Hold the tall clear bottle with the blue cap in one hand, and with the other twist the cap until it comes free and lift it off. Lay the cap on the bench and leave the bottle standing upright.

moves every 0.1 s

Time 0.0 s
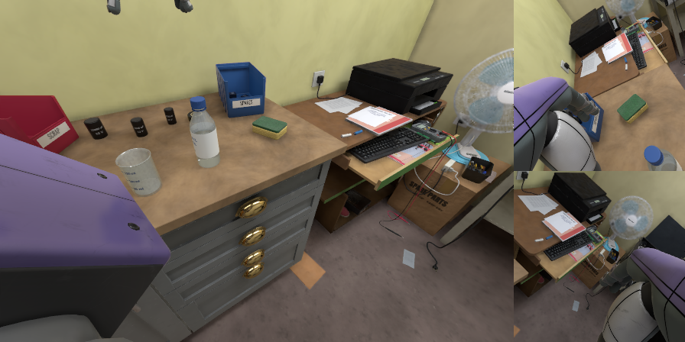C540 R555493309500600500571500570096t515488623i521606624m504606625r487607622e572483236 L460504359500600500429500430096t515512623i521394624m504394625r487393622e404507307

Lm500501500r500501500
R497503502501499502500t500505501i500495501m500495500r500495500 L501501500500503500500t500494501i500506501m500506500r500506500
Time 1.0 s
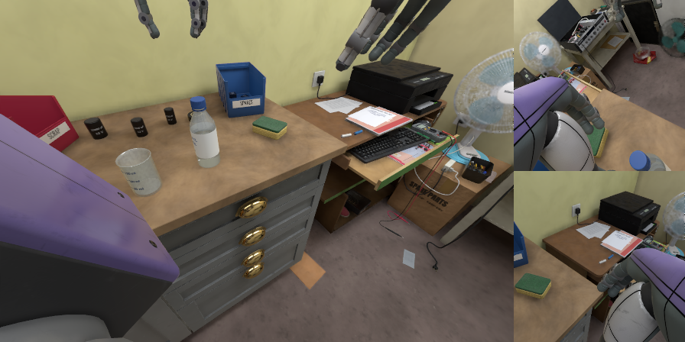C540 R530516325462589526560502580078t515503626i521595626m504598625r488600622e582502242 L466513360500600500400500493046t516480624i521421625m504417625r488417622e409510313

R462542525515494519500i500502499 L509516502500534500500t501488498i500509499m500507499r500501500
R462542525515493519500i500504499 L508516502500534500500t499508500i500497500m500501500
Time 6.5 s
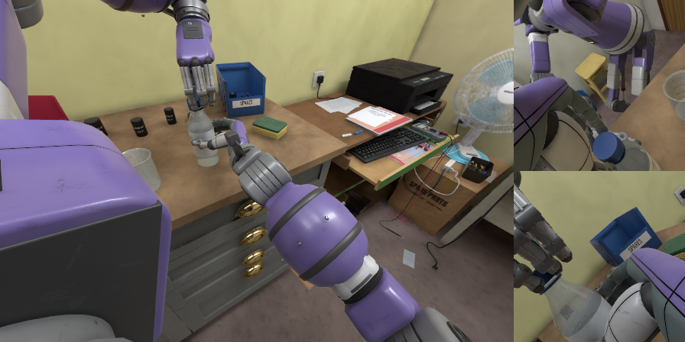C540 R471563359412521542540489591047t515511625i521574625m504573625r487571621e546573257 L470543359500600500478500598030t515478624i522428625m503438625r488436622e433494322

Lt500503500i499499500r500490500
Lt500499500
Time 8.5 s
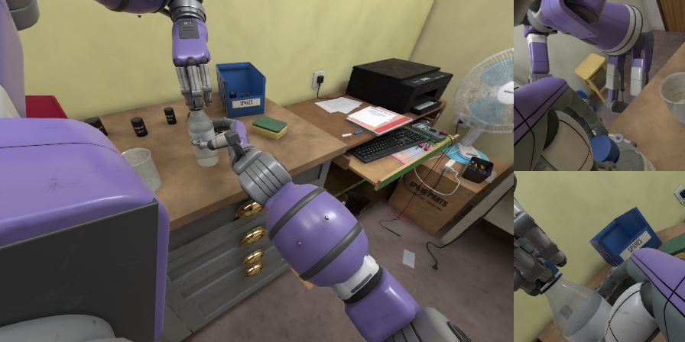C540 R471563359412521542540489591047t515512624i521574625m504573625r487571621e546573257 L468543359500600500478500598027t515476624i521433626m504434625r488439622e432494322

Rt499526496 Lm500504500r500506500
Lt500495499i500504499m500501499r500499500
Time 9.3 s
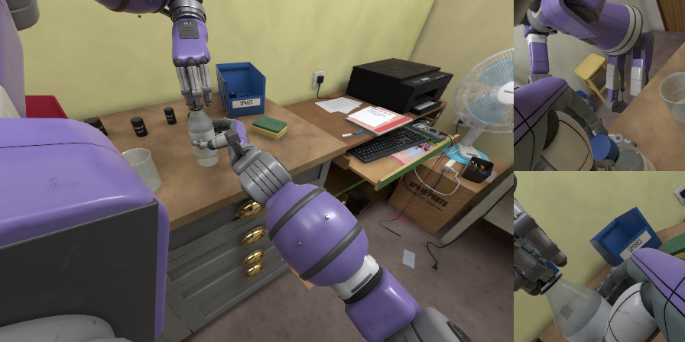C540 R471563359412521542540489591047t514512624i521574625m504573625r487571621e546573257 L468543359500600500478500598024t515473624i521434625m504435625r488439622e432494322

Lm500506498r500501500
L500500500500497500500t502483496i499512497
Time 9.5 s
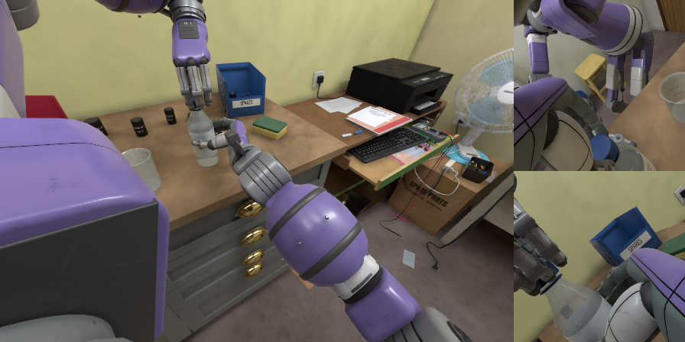C540 R471563359412521542540489591047t514512624i521574625m504573625r487571621e546573257 L468543359500600500478500598023t515473624i522434625m504435625r488440622e432494322

L500500500500491500500m500506498
L500500500500481500500t502482495e488500494
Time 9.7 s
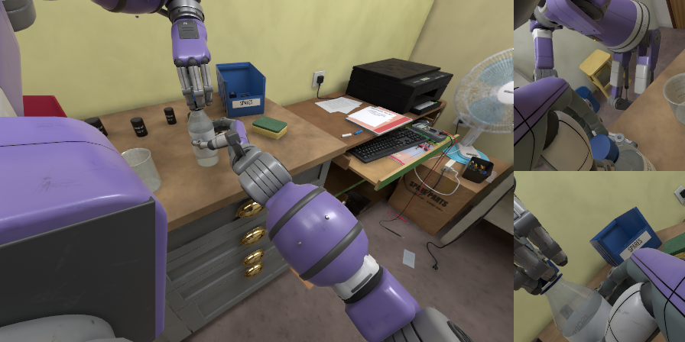C540 R471563359412521542540489591047t514512624i521574626m504574625r487571621e546573257 L468543359500600500471500596023t513473624i521434625m504435625r488440622e431494321

L499500500500471500500t504479494i499514496m501508498
L499500500500462500500t505476492i499515495m501509497e467514487
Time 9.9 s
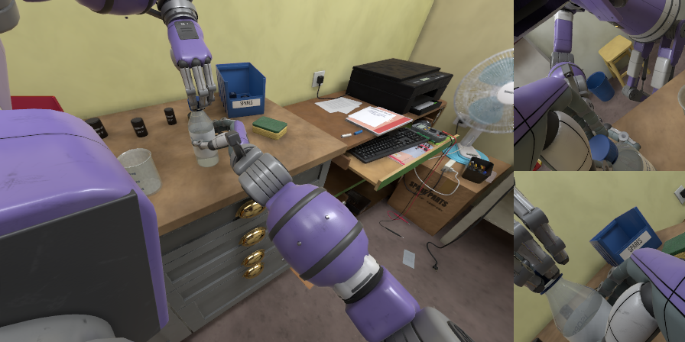C540 R471563359412521542540489591047t514512624i521575626m504574625r487571621e546573257 L468543359499600500450500587023t511473624i521435625m504434626r488440622e427495320

L499500500500457499500t508474491i499516494m501510496e457530487
L500499500500454499500i499515495e454535483
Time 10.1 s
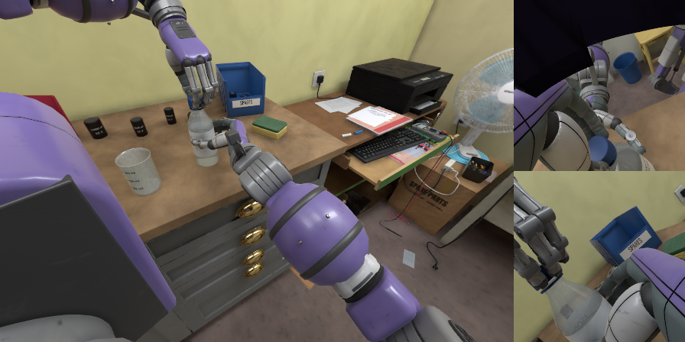C540 R471563359411521541540489591047t514512624i521575626m503574625r487571621e546573258 L468543359500600500426500567022t508472623i521436625m505434626r488440622e418500317

L501499501500454500500t513474491m500512495
L501499500500452500500t514474491e467507471
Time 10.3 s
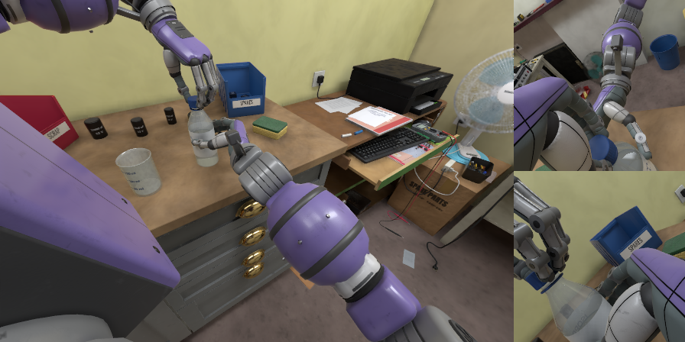C540 R471563359411521541540489591047t514512624i521575626m503574625r487571621e547573258 L469543359500600500408500540023t513472624i521435625m504435625r488440622e411505313

L500499500500452500500
L500499500501452500500t505474491i499517494m500509496e478485461
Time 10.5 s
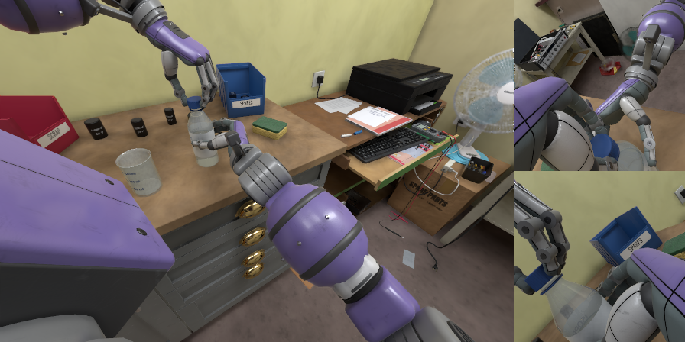C540 R471563359411521542540489591047t514512624i521575626m504574625r487571621e546573258 L469543359500600500400500506022t518472624i521434625m504436625r488440622e405504306

L500500500500451500500
L500500500500452500500
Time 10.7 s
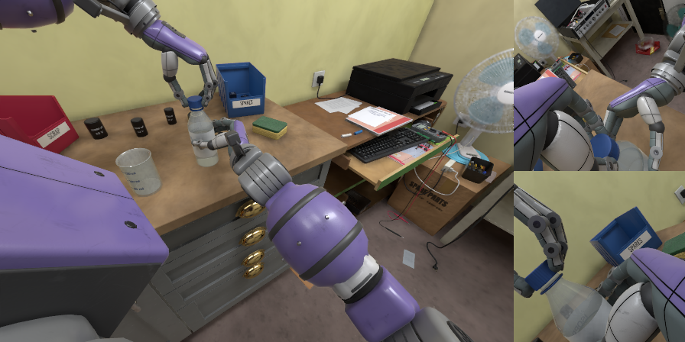C540 R471563359412521542540489591047t514512624i521575626m504574625r487571621e546573257 L469543359500600500404500473022t517472624i521434625m503436625r488440622e402500298

L499499500500450500500t501474491m501507497e505458459
L500499500501451500500e512461466
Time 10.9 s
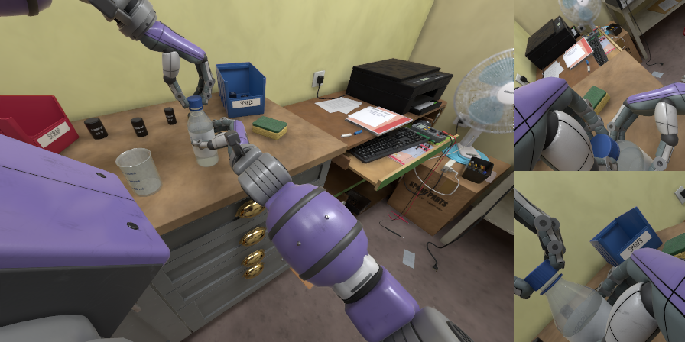C540 R471563359412521542540489591047t514512624i521575626m504574625r487571621e546573258 L468543359500600500418499442022t516472624i521434625m503436625r488440622e402491290

L501500500501452500500e518463473
L501500500500453500500e526462479
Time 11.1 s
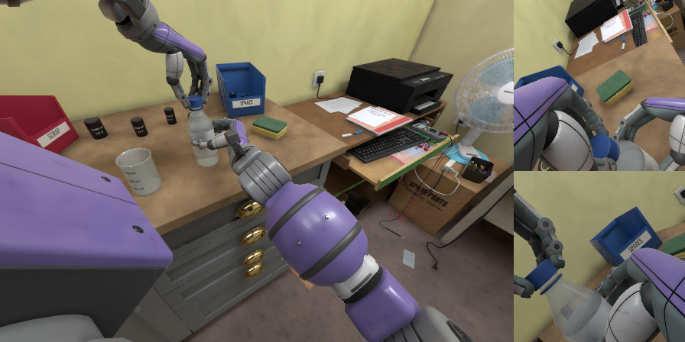C540 R471563359412521542540489591047t514512624i521575626m504574625r487571621e546573258 L469543359499600500442500418022t515472624i521434625m504435625r488440622e406484284

L501500500500454499500e531464487
L500499501500453499500e532470495
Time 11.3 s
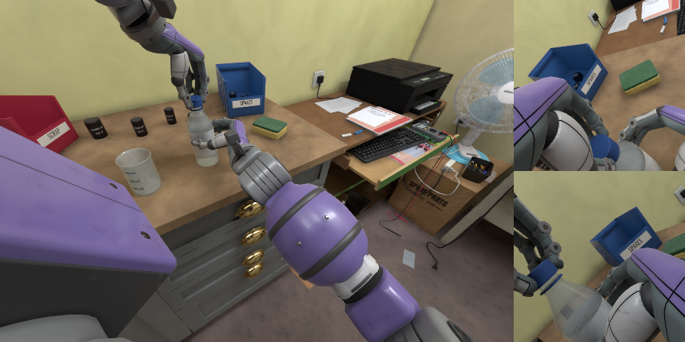C540 R471563359412521542540489591047t514512624i521575626m504574625r487571621e546573258 L469543359500600500470500404022t515472624i521434625m504435625r488440622e412476281

L500500501500452499500e530478505
L500500501500451500500e527486516
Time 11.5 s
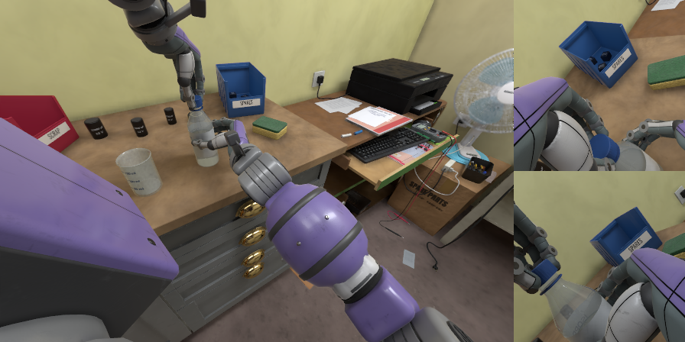C540 R471563359412521542540489591047t514512624i521575626m504574625r487571621e546573258 L469542359500600500504500400022t515472624i521434625m504435625r488440622e418472282

L500500501501450500500e524494526
L500500502501451500500e521502534
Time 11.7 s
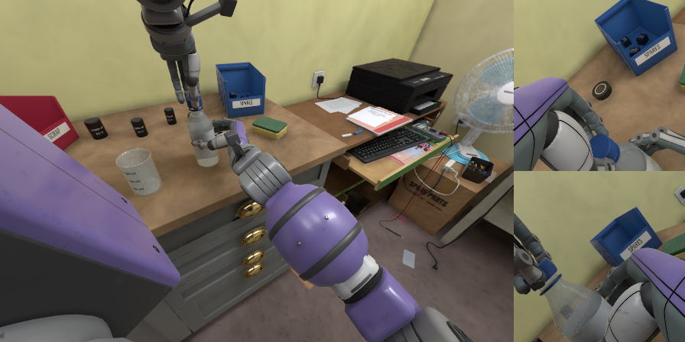C540 R471563359412521542540489591047t514512624i521575626m504574625r487571621e546573258 L469542359500600500538500407022t515472624i521434625m504435625r488440622e423470286

L500500501500450500500e520508539
L500500501500451500500e520512541
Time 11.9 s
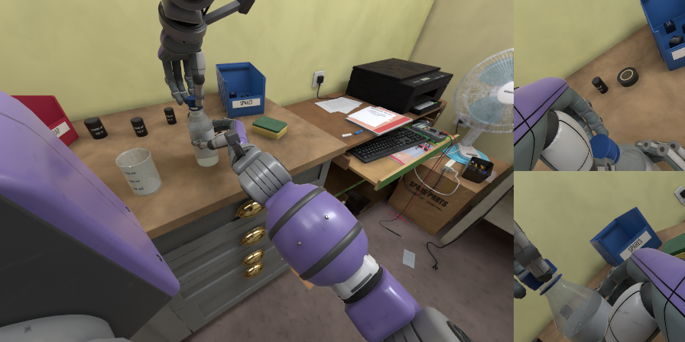C540 R471563359412521542540489591047t514512624i521575626m504574625r487571621e546573258 L469542359500600500566500425022t515472624i521434625m504435625r488440622e427471294

L500500501500450500500e519516542
L499500501500450500500e523513536
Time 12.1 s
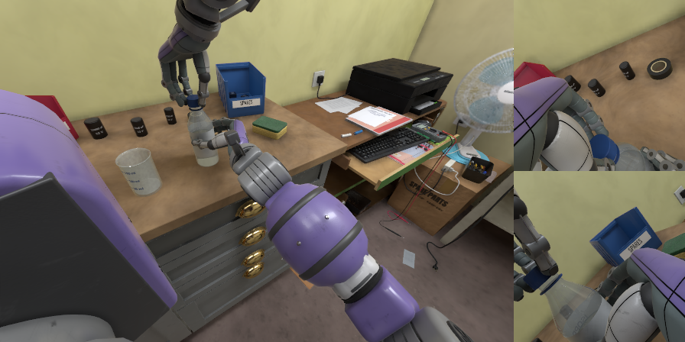C540 R471563359412521542540489591047t514512624i521575626m504574625r487571621e546573258 L469542359500600500588500453022t514472624i521434625m504435625r488440622e431474302

L499500500500450500500
L499499499500451500500
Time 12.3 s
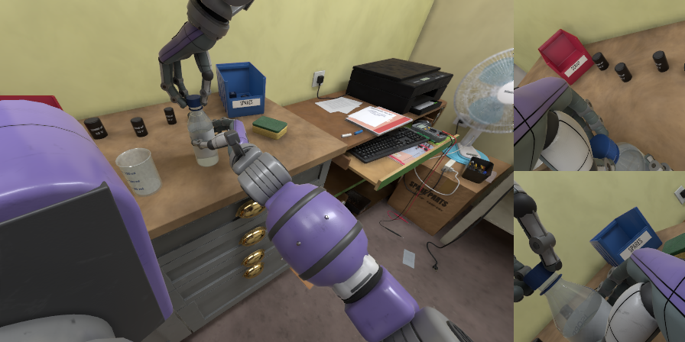C540 R471563359412521542540489591047t514512624i521574626m504574625r487571621e546573257 L469542359500600500599500485022t514472624i521434625m504435625r488440622e437476308

L500500500500451500500
L499500501500453500500
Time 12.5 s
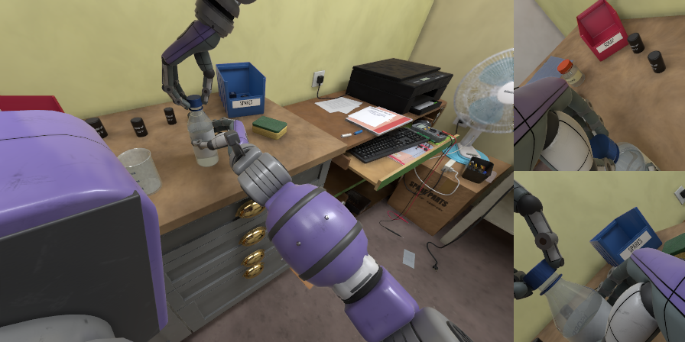C540 R471563359412521542540489591047t514512624i521574626m504574625r487571621e546573257 L469542359500600500598500520022t514472624i521434625m504435625r488440622e443476311

L499499500500460500500
L500498500500470500500
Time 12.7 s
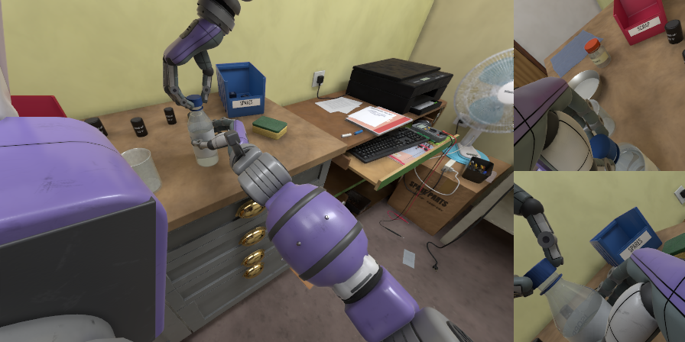C540 R471563359412521542540489591047t514512624i521574626m504574625r487571621e546573257 L469542359500600500589500545022t515472624i521434625m504435625r488440622e447476313

L500496500500483500500
L500496500
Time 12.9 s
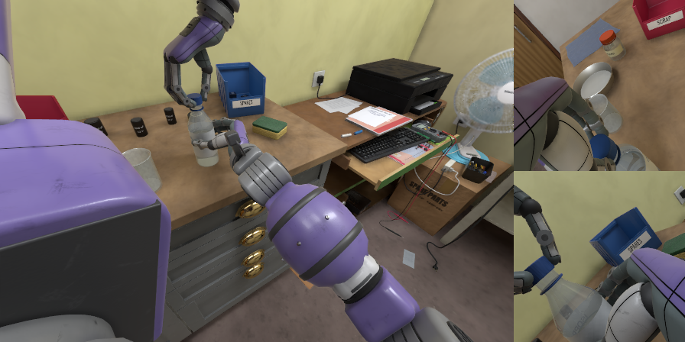C540 R471563359412521542540489591047t514512624i521574626m504574625r487571621e546573257 L469541359500600500584500554022t515472624i521434625m504435625r488440622e449477314

Lt504479493i499515495m501508497
Lt504483495i499513496m501507498
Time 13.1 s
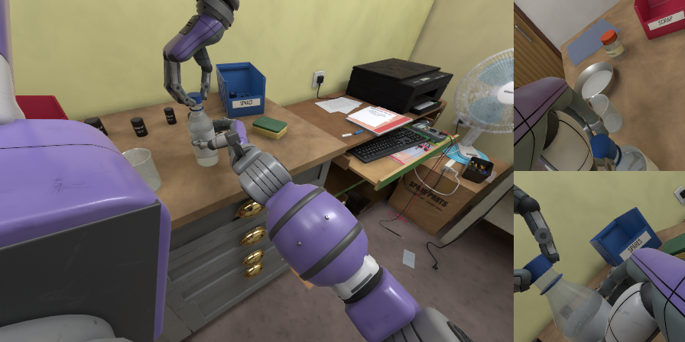C540 R471563359412521542540489591047t514512624i521574626m504574625r487571621e546573257 L469541359500600500584500554023t515472624i521434625m504435625r488440622e449477314

Ri499485496m501492498r501497500
hold
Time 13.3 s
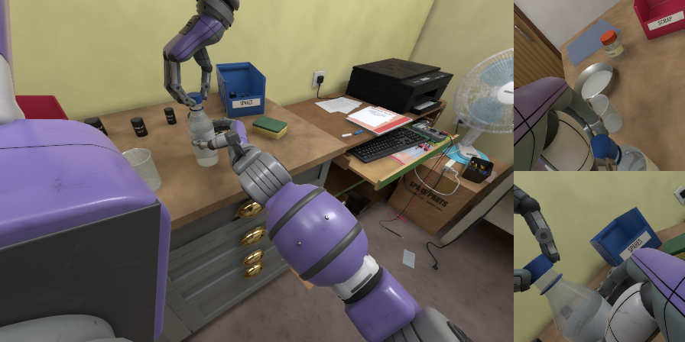C540 R471563359412521542540489591047t514512624i521574625m504574625r488571621e546573257 L469541359500600500584500554023t516473624i521434625m504435625r488440622e449477314

Rt499523496i499486497r501498500 L499499500t502484496i499512497m500506498
Rt499520497i499488498m501493499 L499494500t501487496i499510497m500505498
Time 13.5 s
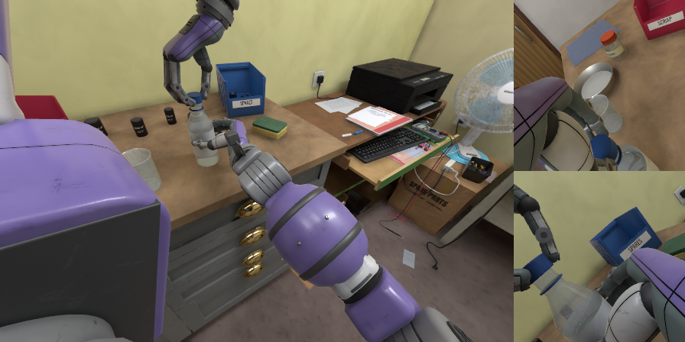C540 R471563359412521542540489591047t514512624i520574625m504574625r488571622e546573257 L468540359500600500584500553023t516473624i521434625m504435625r488440622e449477314

Rt499518497i499489498m501494499 L499489501t501488498i499509498m500504499
Rt499516498i500490498 L496486503t501490498i499508498m500503499
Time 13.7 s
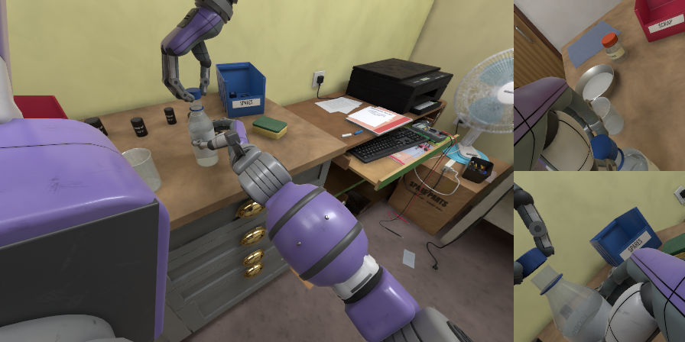C540 R471563359412521542540489591048t514511624i520575625m505574626r488571622e546573257 L468538359500600500584500554024t516474624i521434626m504435625r488440622e449476314

Rt499515498m500495498 L489486506500499500500t501490498i499507498
Ri500491499m500495499r500498500 L476488513500497500500t501491498
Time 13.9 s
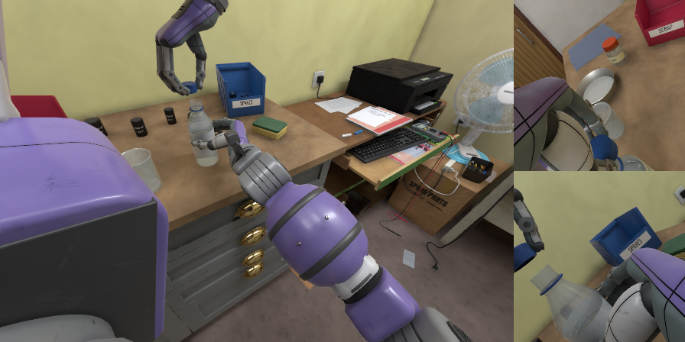C540 R471563359412521542540489591048t514511624i521574625m505574626r488571622e546573258 L465535361500600500584500554024t516474624i521434626m504435625r488440622e448476313

Rt499515499 L464493521500495500500m501502499
Rt499514499i499492499m500496499 L455504526500491500500t500492498i500506498
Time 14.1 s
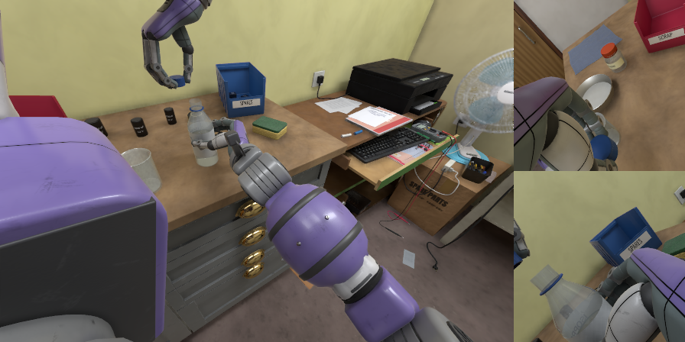C540 R471563359412521542540489591049t514511624i521575626m505574626r488571622e546573258 L458534365500600500582500558024t516474624i521434625m504435625r488440622e446478314

L453517528500489500500t500491498
L455532526500487501500t500490497i500507498m500503499
